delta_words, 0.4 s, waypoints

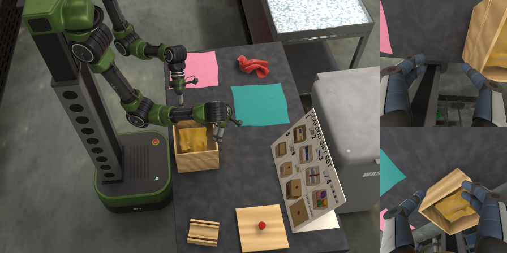R 47 1363 930, 0 100 0, -45 0 -89, 69, tips 0 -44 146, 12 42 147, -12 42 147. L -135 1385 1130, 0 100 1, 8 1 -100, 70, tips 0 44 146, 12 -43 147, -12 -43 147. Base. Camera 1566, -5 81 58, 100 7 0

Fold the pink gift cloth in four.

R left 8 down 6 away 172 tipaway 1 ccw 17 open 1t500500500i500500500m500500500 L left 27 down 45 away 149 tipaway 4 cw 1 open 1t500500500i500500500m500500500 B500500500
